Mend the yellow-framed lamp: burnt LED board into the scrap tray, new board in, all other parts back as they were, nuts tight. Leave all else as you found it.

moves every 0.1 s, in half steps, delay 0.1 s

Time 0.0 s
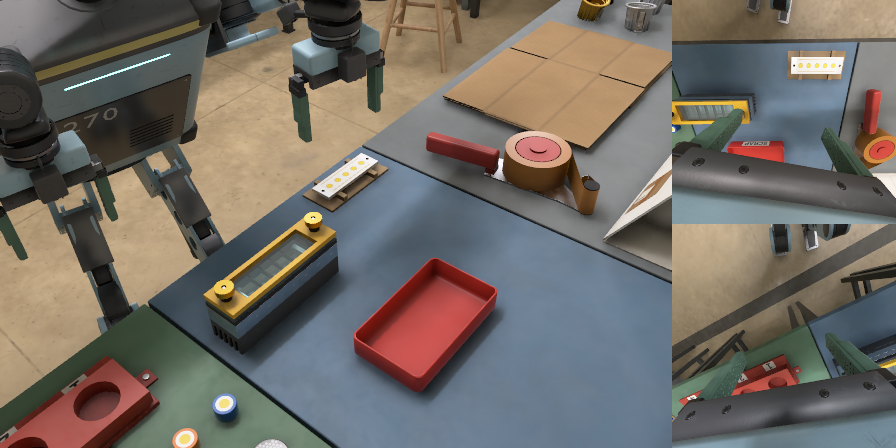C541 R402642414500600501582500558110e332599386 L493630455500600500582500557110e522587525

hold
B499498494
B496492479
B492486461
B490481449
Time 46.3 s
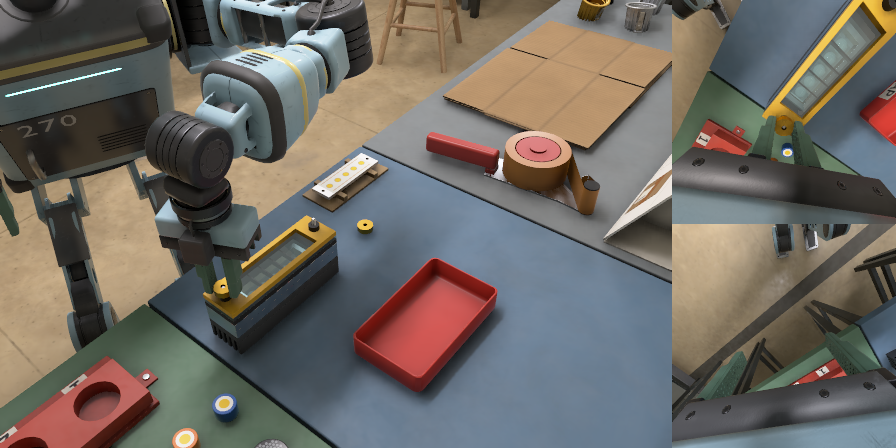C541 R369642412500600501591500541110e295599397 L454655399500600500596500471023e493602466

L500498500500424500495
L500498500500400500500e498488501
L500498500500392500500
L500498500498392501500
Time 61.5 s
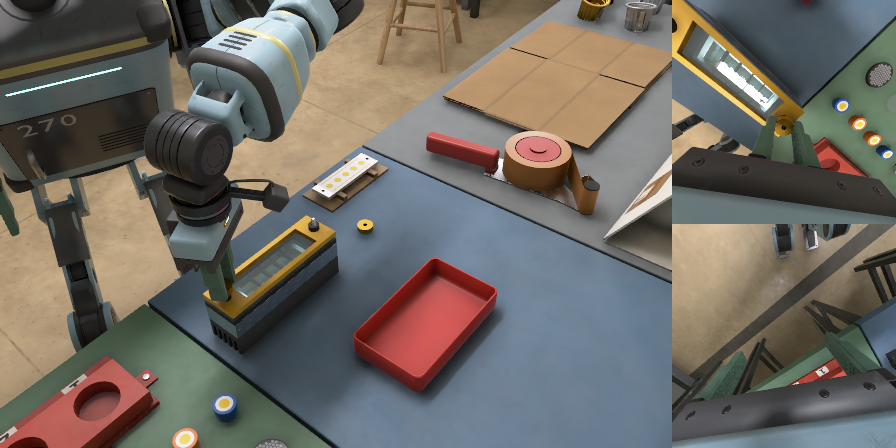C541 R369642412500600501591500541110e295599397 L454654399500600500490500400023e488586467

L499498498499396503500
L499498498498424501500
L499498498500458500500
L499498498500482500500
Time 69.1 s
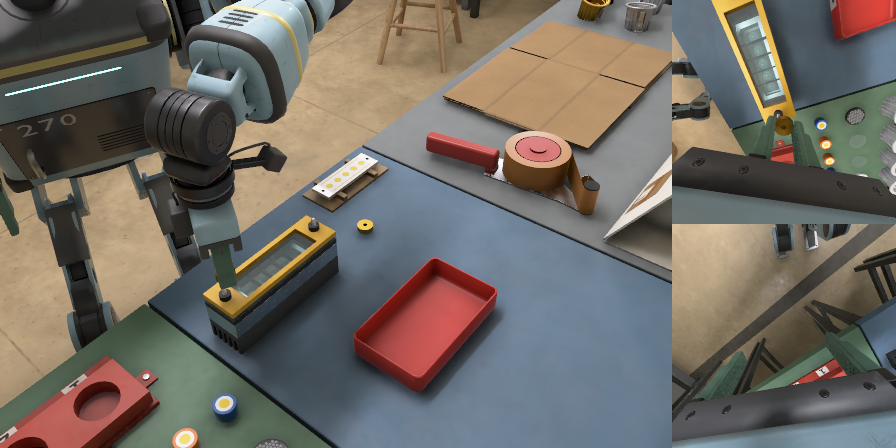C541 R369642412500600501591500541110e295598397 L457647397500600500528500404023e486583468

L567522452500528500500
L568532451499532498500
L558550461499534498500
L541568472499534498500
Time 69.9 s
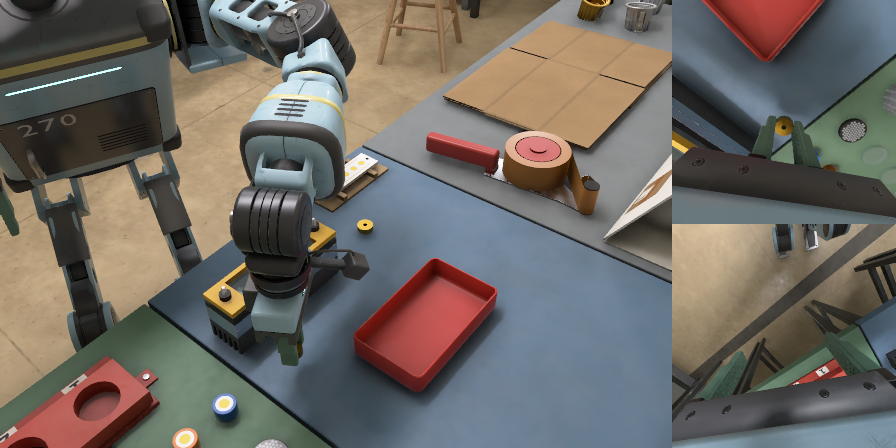C541 R369642412500600501591500541110e295598397 L475669384500600500484500401023e485602459

L500534500499508498500
L500520500
L499508498e496498498
hold
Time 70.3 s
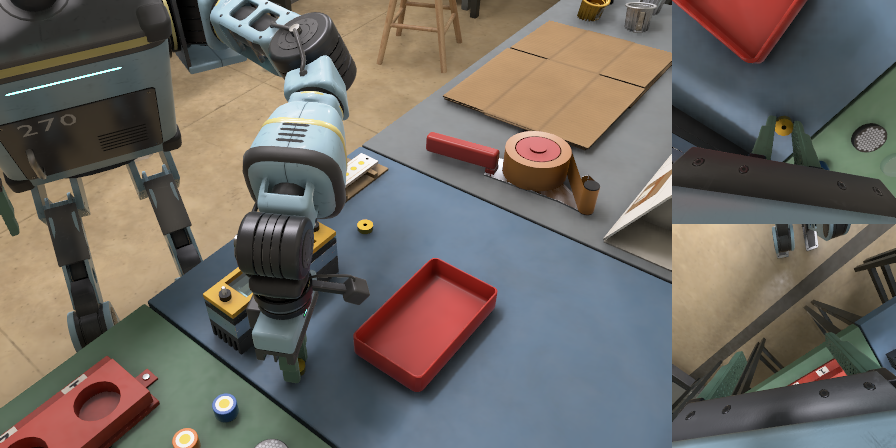C541 R369642412500600501591500541110e295598397 L475677384500600500476500403023e485606459

hold
hold
L501502502
L500506500
L500500500
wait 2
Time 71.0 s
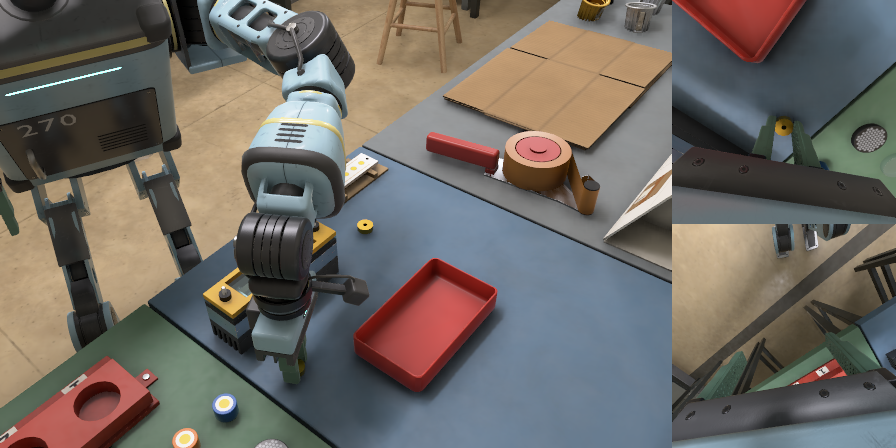C541 R369642412500600501591500541110e295598397 L475678384500600500477500403023e485606459

hold
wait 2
L500500500500500500511
hold
hold
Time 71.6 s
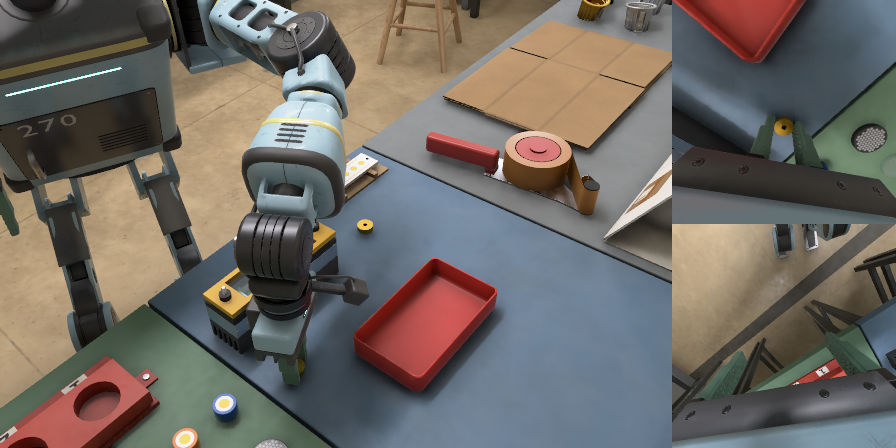C541 R369642412500600501591500541110e295598397 L475678384500600500477500403033e485606459

L500492500
L500480500500502500500
L500462500500520500500
L500442500500548500540
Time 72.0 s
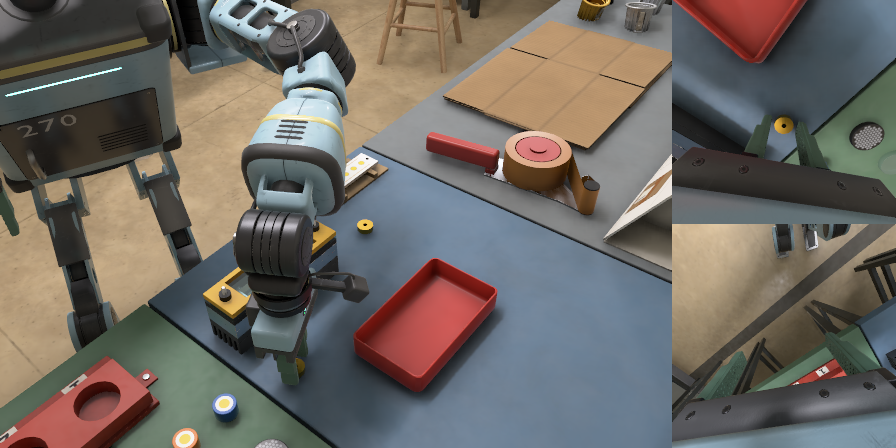C541 R369642412500600501591500541110e295598397 L475676384500600500476500403034e485605459

L501430502500566500540
L499428503500572500534
L498432508500572500500
L496440519501574502500
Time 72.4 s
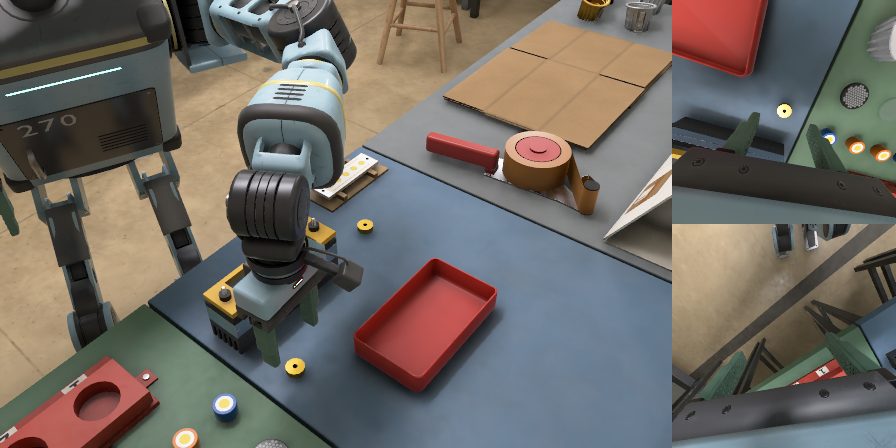C541 R369642412500600501591500541110e295598397 L475661384500600499436500423073e485599461

L491450530501574502500
L490464538500572500500
L488476549500574500500
L486486561500574500500e540480548
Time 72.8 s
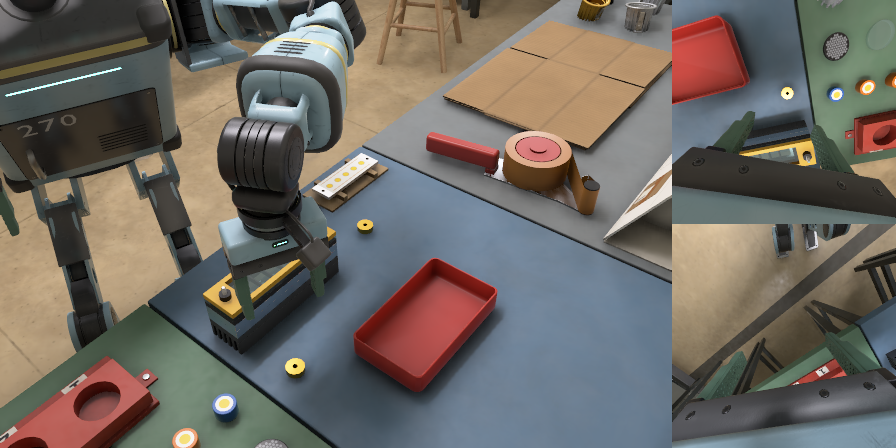C541 R369642412500600501591500541110e295598397 L474650390500600500405499469078e490594466

L484490569500572500500
L483492572500572500500
L483494567500572500500
L484498559503570501500
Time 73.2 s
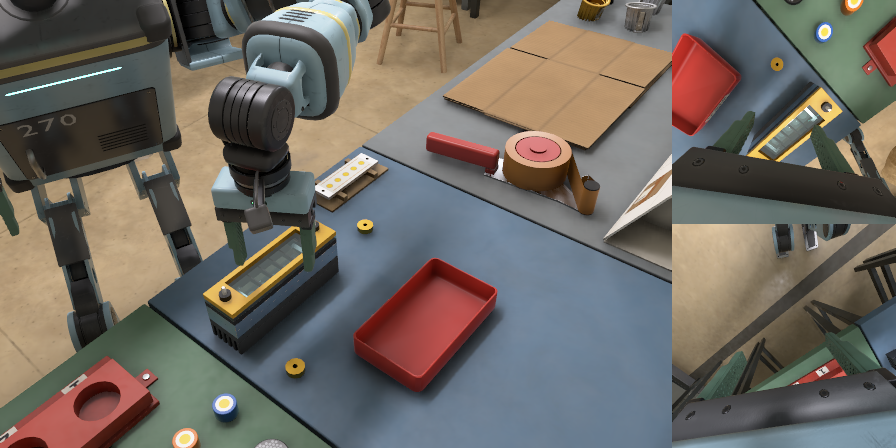C541 R369642412500600501591500541110e295598397 L471648403500600499402500518078e499591477

L489506544503558501500
L494516523500540500500
L497516509500522500500
L499510503
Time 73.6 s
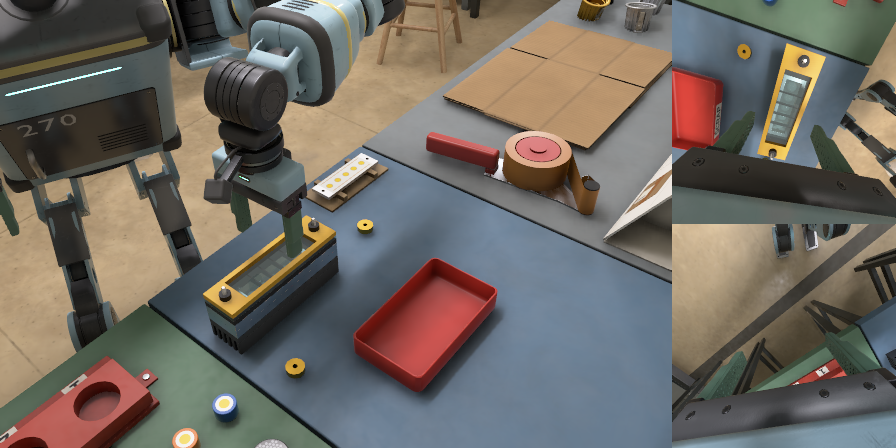C541 R369642412500600501591500541110e295598397 L468649414500600499423500564078e504592483

hold
L500500500
hold
L500504500
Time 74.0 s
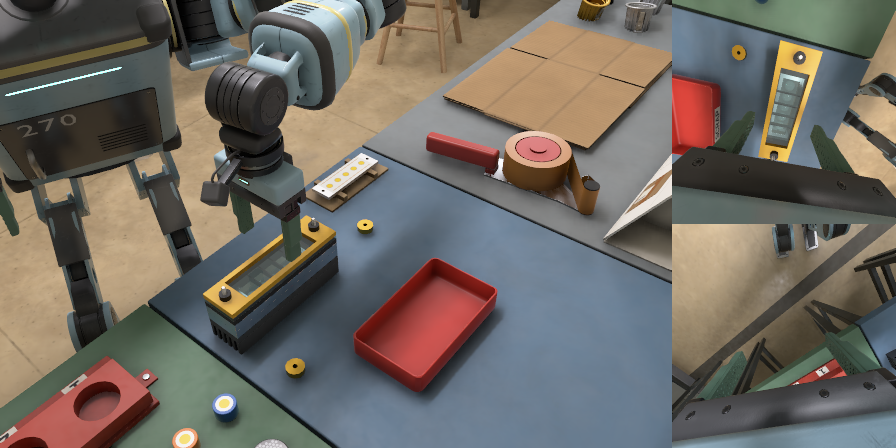C541 R369642412500600501591500541110e295598397 L468650415500600500425500566078e504593483

L500514500
L500530500
L500548500e503516498
L500558500503500501500e500516493
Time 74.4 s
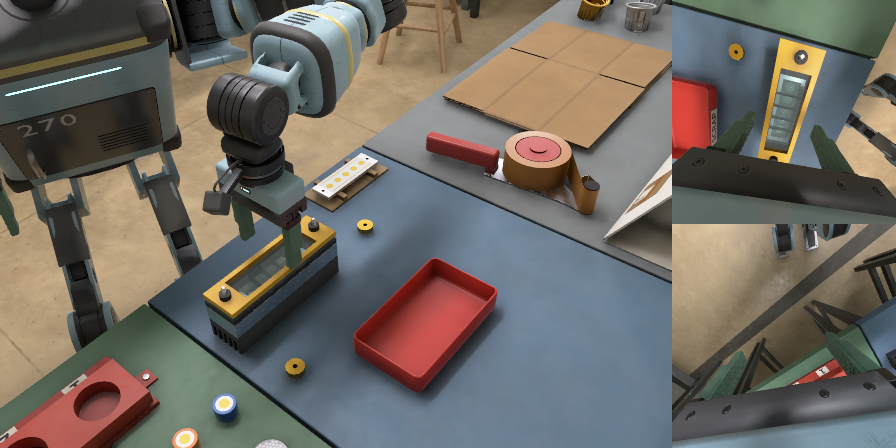C541 R369642412500600501591500541110e295598397 L468654415500600500425500566078e505595483

L500558500e502524492
L500546500e503520498
L501530502
L498516501
